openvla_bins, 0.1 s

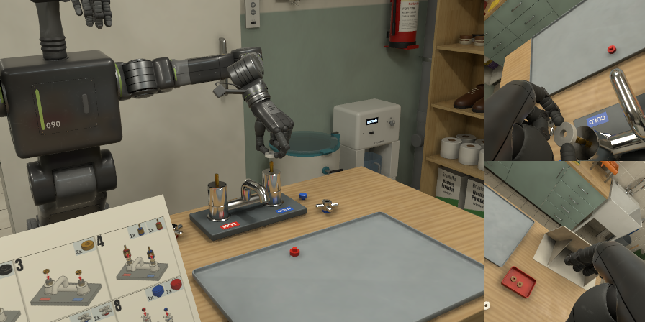R -280 -276 966, 3 94 34, 47 28 -84, 96, tips 15 -12 123, 21 106 124, 4 106 125, -13 107 122, -28 104 102. L 74 -9 1220, 4 94 35, -67 -23 71, 12, tips 17 -28 106, 18 -65 108, 6 -44 63, -10 -43 56, -22 -42 51. Camera 1402, -4 -94 -34

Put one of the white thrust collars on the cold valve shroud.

128 128 128 128 128 128 255 128 128 128 128 128 128 128 128 128 128 128 128 128 128 128 128 132 129 128 128 128 0 128 128 128 128 128 128 128 128 128 128 128 128 128 128 128
